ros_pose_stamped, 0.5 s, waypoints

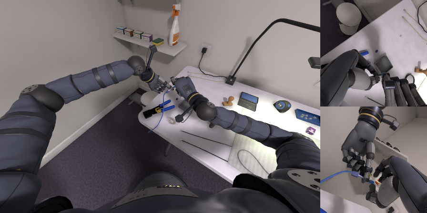R 547 -129 945, 79 8 -60, 51 44 73, 9, tips 18 30 106, 18 64 108, 6 43 74, -10 41 65, -22 39 59. L 542 -105 936, -27 -83 -49, -72 -17 68, 0, tips 16 -40 124, 17 -52 126, 6 -45 63, -10 -43 56, -22 -42 51. Base. Head -6 52. Camera 126 -7 1319, 62 -6 -78, -10 -100 0
right_pose: {position: {x: 0.5468, y: -0.1288, z: 0.9450}, orientation: {x: 0.456, y: 0.771, z: 0.264, w: 0.357}}
right_gripper: {position: 0.0087}
right_thumb: {thumb_x: 0.0178, thumb_y: 0.0298, thumb_z: 0.1061}
right_index: {index_x: 0.0182, index_y: 0.0638, index_z: 0.1077}
right_middle: {middle_x: 0.0064, middle_y: 0.0432, middle_z: 0.0741}
right_ring: {ring_x: -0.0102, ring_y: 0.0411, ring_z: 0.0650}
right_little: {little_x: -0.0216, little_y: 0.0391, little_z: 0.0591}
left_pose: {position: {x: 0.5421, y: -0.1053, z: 0.9361}, orientation: {x: 0.758, y: -0.412, z: 0.092, w: 0.497}}
left_gripper: {position: 0.0000}
left_thumb: {thumb_x: 0.0158, thumb_y: -0.0397, thumb_z: 0.1241}
left_index: {index_x: 0.0170, index_y: -0.0522, index_z: 0.1256}
left_middle: {middle_x: 0.0064, middle_y: -0.0452, middle_z: 0.0631}
left_ring: {ring_x: -0.0105, ring_y: -0.0428, ring_z: 0.0560}
left_little: {little_x: -0.0221, little_y: -0.0423, little_z: 0.0507}
base: {forward: 0.0000, left: 0.0000, turn_left: 0.000}
head: {pan: -0.099, tilt: 0.901}

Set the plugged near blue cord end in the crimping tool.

right_pose: {position: {x: 0.5335, y: -0.1301, z: 0.9544}, orientation: {x: 0.457, y: 0.771, z: 0.264, w: 0.357}}
right_gripper: {position: 0.0089}
right_thumb: {thumb_x: 0.0178, thumb_y: 0.0297, thumb_z: 0.1066}
right_index: {index_x: 0.0182, index_y: 0.0635, index_z: 0.1076}
right_middle: {middle_x: 0.0064, middle_y: 0.0433, middle_z: 0.0737}
right_ring: {ring_x: -0.0102, ring_y: 0.0407, ring_z: 0.0651}
right_little: {little_x: -0.0212, little_y: 0.0392, little_z: 0.0591}
left_pose: {position: {x: 0.5417, y: -0.1052, z: 0.9364}, orientation: {x: 0.758, y: -0.412, z: 0.092, w: 0.497}}
left_thumb: {thumb_x: 0.0181, thumb_y: -0.0492, thumb_z: 0.1211}
left_index: {index_x: 0.0177, index_y: -0.0423, index_z: 0.1219}
left_middle: {middle_x: 0.0063, middle_y: -0.0452, middle_z: 0.0630}
left_ring: {ring_x: -0.0102, ring_y: -0.0430, ring_z: 0.0563}
left_little: {little_x: -0.0217, little_y: -0.0423, little_z: 0.0506}
base: {forward: 0.0001, left: 0.0000, turn_left: 0.000}
